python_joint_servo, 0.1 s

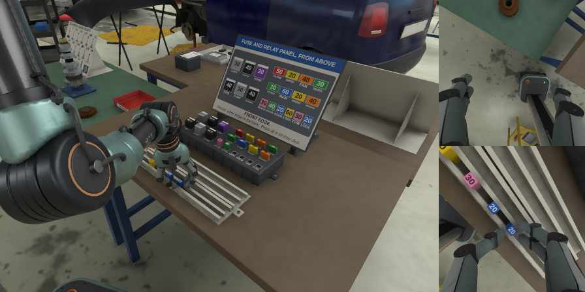R joints -30 26 110 17 -70 69, 294 -359 894, 16 -7 -98, 50 -85 14, 21, tips 0 -20 146, 12 19 147, -12 18 146. L joints 23 21 91 21 -114 91, 514 360 1084, 0 0 -100, 0 -100 0, 126, tips 0 75 145, 12 -74 147, -12 -74 147. Torso joints 931. Base. Camera -226 -625 1442, 78 23 -59, 29 -96 1
right.servo_j([-0.518, 0.445, 1.920, 0.288, -1.227, 1.212])
right.gripper.move(0.021)
right.move_thumb(0.000, -0.020, 0.146)
right.move_index(0.012, 0.019, 0.147)
right.move_middle(-0.012, 0.018, 0.146)
left.servo_j([0.396, 0.367, 1.596, 0.372, -1.990, 1.581])
left.gripper.move(0.126)
left.move_thumb(0.000, 0.075, 0.145)
left.move_index(0.012, -0.074, 0.147)
left.move_middle(-0.012, -0.074, 0.147)
torso.move(0.931)
base.move(0.000, 0.000, 0.000)

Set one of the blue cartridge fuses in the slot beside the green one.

right.gripper.move(0.013)
right.move_thumb(0.000, -0.015, 0.146)
right.move_index(0.012, 0.014, 0.147)
right.move_middle(-0.012, 0.014, 0.146)
